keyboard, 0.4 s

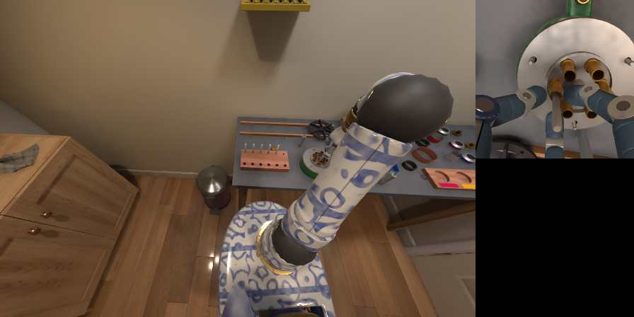R 407 568 412, 0 100 0, -94 0 35, 20, tips 0 -18 147, 16 9 147, -15 9 147. Base. Camera 672, 0 83 56, 100 0 0

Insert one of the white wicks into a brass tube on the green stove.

> r19 x1
